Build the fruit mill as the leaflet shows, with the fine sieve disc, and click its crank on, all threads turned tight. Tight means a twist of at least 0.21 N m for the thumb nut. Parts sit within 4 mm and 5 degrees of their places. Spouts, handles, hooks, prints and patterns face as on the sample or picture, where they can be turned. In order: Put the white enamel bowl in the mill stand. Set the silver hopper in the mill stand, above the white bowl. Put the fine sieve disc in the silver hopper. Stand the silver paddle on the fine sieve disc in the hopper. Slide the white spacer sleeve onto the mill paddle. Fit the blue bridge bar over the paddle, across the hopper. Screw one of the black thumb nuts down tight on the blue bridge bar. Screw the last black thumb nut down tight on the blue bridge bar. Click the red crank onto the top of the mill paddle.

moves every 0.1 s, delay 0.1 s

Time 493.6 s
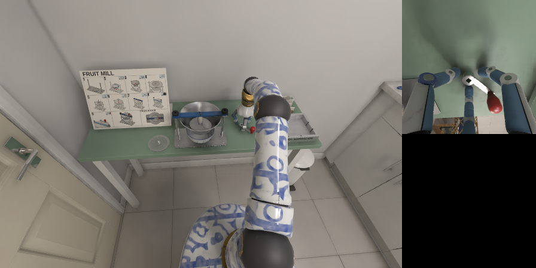C550 R558677419500600500585500448040t500472647i524514647m476514647e552584344 E495550

Rt500506500i495497500m505497500
hold
Rt500506500i495497500m506497500
Rt500506500i495497500m506497500
Rt500506500i495497500m505497500
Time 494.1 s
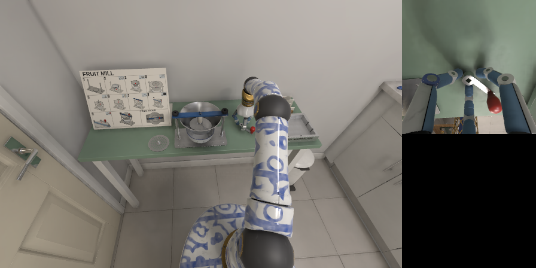C550 R558677419500600500585500448029t500478647i520511647m480512647e552584344 E495550

Rt500506500i495497500m506496500
Rt500506499i495497499m506496499
Rt500508496i491495495m510494494
Rt500520488i475485482m526485481
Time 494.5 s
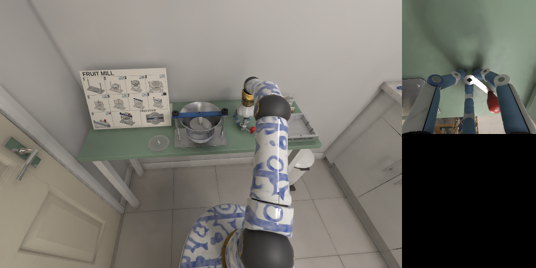C550 R558677419500600500585500448020t500483648i516509648m484509648e552584344 E495550

Rt500531478i462478466m538478465
Rt500534475i460477461m540477461
Rt500532477i460477462m539477463
hold
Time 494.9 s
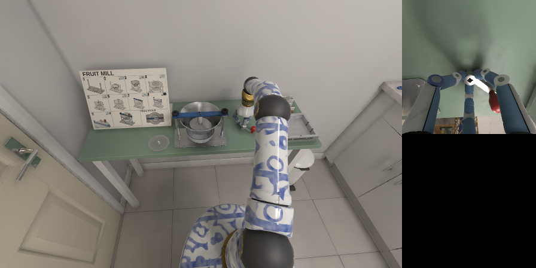C550 R558677419500600500585500448016t500486645i515509646m487508646e552584344 E495550

hold
R499488500
R499475500
R496461500500499499500
R491452499500498499500
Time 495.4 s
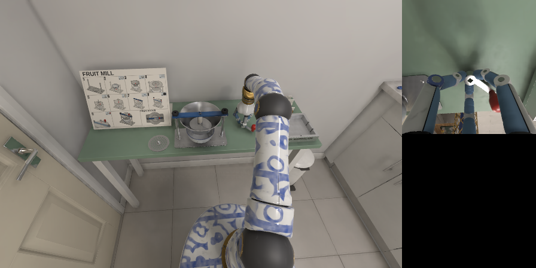C550 R558672419500600500585500448016t500486645i515509646m487508646e551581343 E495550

R484448498500496500500e495478490
R478448496500495500500
R473451494499495500500
R466454492499495500500
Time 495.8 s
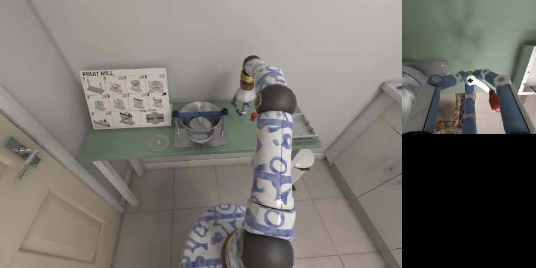C550 R551650419501600501588500452016t500486645i515509646m487508646e548571339 E495550

R462458490500494500500
R460460488500494500500i460477461m539478464
R458463486499495500500
R455467485499495500500
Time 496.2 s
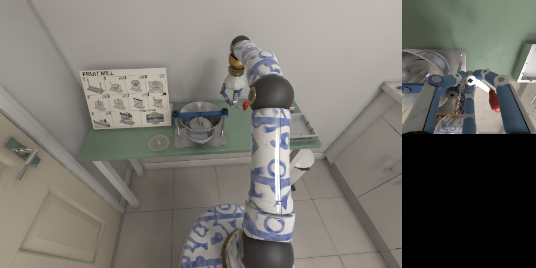C550 R535632415501600501592500460016t500486645i515509646m487508646e541562333 E495550

R453473483500495500500
R452479480500495500500
R453490477499496499500
R457502478499497499500
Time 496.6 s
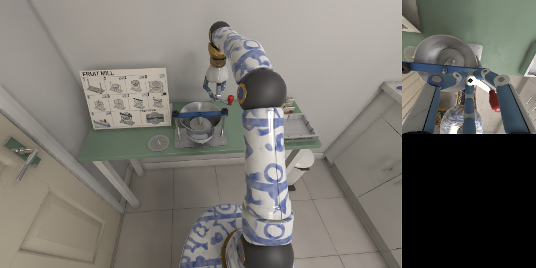C550 R515619407501600501594500467016t500486645i515509646m487509646e532555327 E495550

R470512483e494493493
R484516490e499497497
R494511496
hold
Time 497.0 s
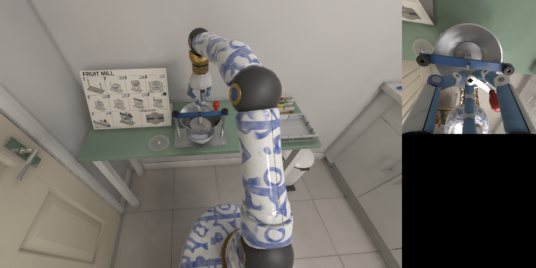C550 R502623400502600501595498469016t500486645i515509646m487509646e528552323 E495550

Rt501530478i459476460
hold
hold
Rt501530479i460477461m539478464
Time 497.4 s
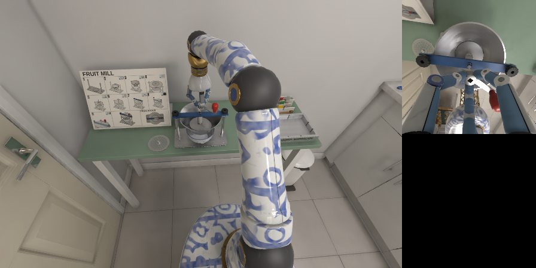C550 R501624399502600501595499469016t500487645i515509646m487509646e528551323 E495550

R500504502
R498511505500502500500
R497515506500503499500
R499514503
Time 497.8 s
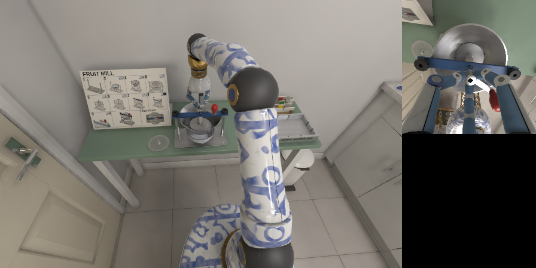C550 R500627401502600500595499468016t500487645i515509646m487509646e527553324 E495550

R501511500
R501507498
R500504499
R500504500
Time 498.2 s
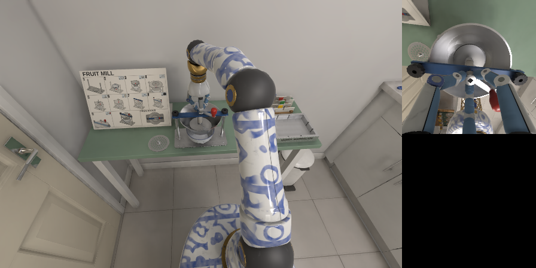C550 R500632401502600501594498467016t500487645i515509646m487509646e527554326 E495550

R501504500
hold
hold
hold
R500503500t501533475i456475452m542477457
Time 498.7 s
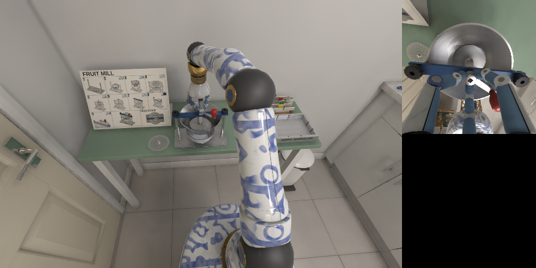C550 R501633401502600501594498467016t500487645i515509646m487509646e527554326 E495550

R500506500t501534475i456475451m543477456
R500507500t501534474i456474450m543476455
R500507500t501534474i456475451
R500510500
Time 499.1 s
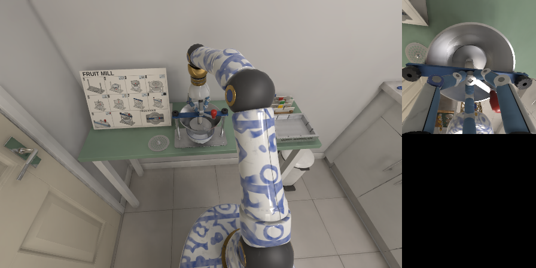C550 R501635401502600501594498467015t500487645i515509646m487509646e527554326 E495550

R500513501
R500516501t500535472i457475455m542474455
R500518501
R500518501
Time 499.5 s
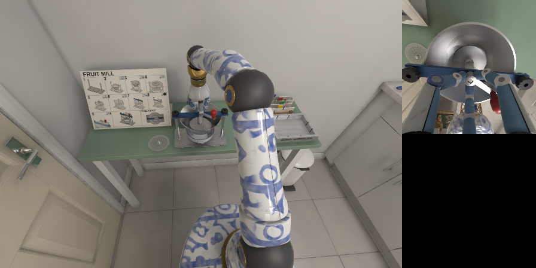C550 R500636402502600502594498467015t500487644i515509645m487509645e526555327 E495550

hold
hold
R500512501
R501507500
R501503500
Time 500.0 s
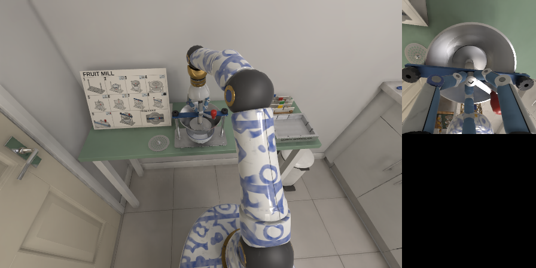C550 R500636402503600502594498467015t500488644i515510645m487508645e526555327 E495550

R500499500
R500497500
R500496500
hold
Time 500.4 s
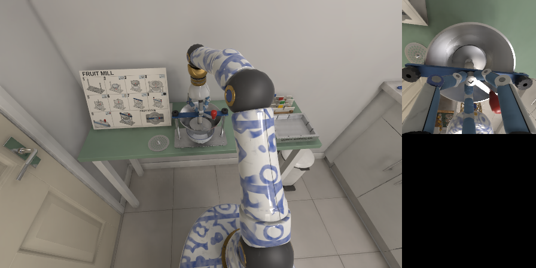C550 R501635401503600501594498467015t500488644i515510645m486507646e527554326 E495550

hold
R500499500t500532476i459474459m542477458
R500501500500498500500t500530479i461475464m539479463
R500501499499489500500t500528482i464477468m537480467
R500500499499479501500t500526483i465478471m535481470
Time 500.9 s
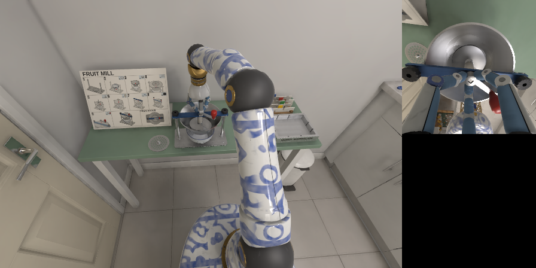C550 R501635401503600501595498468015t500487644i515510645m486507646e527555326 E495550

R500500499500473501500t500525483i466479472m534481471
R501500499500472500500t500525484i467479474m533482473
R501500499499472500500t500524485i468480475m533483474
R501500499499475500500
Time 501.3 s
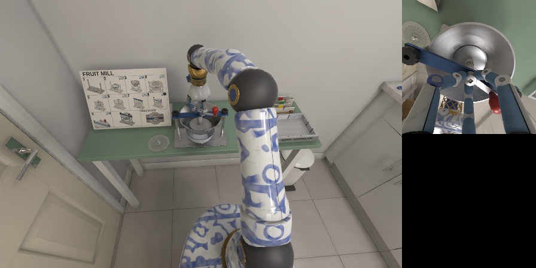C550 R501635401502600501600498504015t500487645i515510646m486507646e528554326 E495550

R500500500500485500500i468480476m532483475
R500500500500494500500i469480476
hold
hold
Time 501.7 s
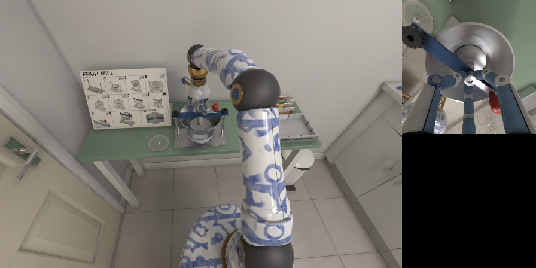C550 R501635401502600501596498529016t500487645i515510646m486507646e530555327 E495550

Rt500518490i475484484m525487483
Rt500506497i491494496m509495496
Rt500499500i500500501m499500500
Ri501501500m499500500
R500501500t500499499i501501499m499501499
Rt500498499i501501499m499501499
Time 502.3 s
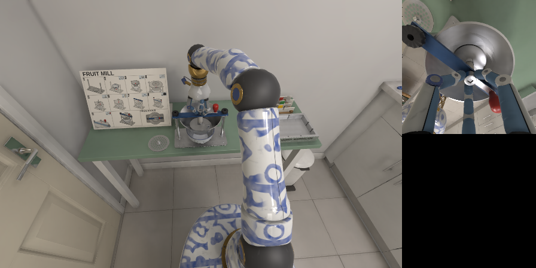C550 R501635401502600501596498528020t500484645i517511647m484508647e530555327 E495550

Rt500494500i505502499m495503499
Rt500489501i509504500m491506500
Rt500491502i506503501m493505501
Rt500494501i503501501
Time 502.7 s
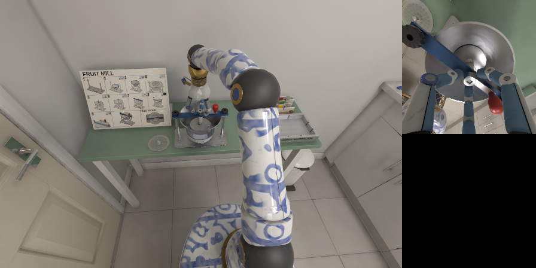C550 R501635401502600501596498528035t500476645i523514646m478512646e530555327 E495550

R500498500
R500491500e504499500
R500481499
R500469499
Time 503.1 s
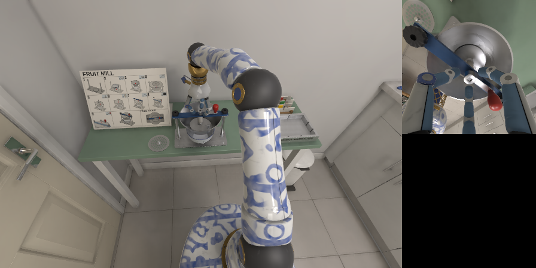C550 R501633401502600501596498528040t500472646i524514647m475514647e530555327 E495550

R499458499t500497500i503502500m498501500
R500452500t500491500i508504500m493504500
R500452500t500486501i512507500m488507500
R500460499t500483500i514508500m485509500
